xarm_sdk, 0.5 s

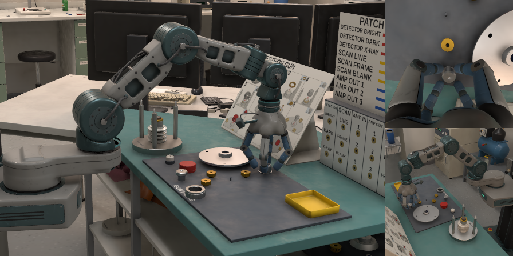R 691 116 33, 0 0 -100, 39 92 0, 42, tips 0 -30 156, 30 0 157, 0 31 157, -30 0 157. Base. Camera 217 -1446 625, 16 94 -29, 99 -16 2
arm.set_servo_cartesian([690.7, 115.9, 33.5, 180.0, 0.0, 157.0])
arm.set_gripper_position(222)
arm.move_thumb(0.0, -30.2, 156.5)
arm.move_index(30.2, 0.0, 157.0)
arm.move_middle(0.0, 30.6, 157.0)
arm.move_ring(-30.1, 0.0, 156.7)
base.move(0.0, 0.0, 0.0)

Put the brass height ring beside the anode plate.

arm.set_servo_cartesian([653.8, 152.1, 98.7, 179.9, 0.1, 156.3])
arm.set_gripper_position(241)
arm.move_thumb(0.0, -31.8, 156.9)
arm.move_index(31.9, 0.0, 156.9)
arm.move_middle(0.0, 32.4, 157.0)
arm.move_ring(-32.3, 0.0, 157.7)
